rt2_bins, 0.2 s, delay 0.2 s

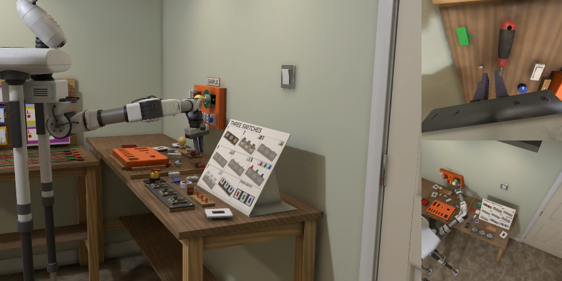R 804 281 924, 13 9 -99, -84 -52 -16, 14. Base. Camera 688 -1881 1348, 8 98 -17, 100 -8 1

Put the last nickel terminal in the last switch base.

0 141 132 116 126 128 130 211 128 128 128
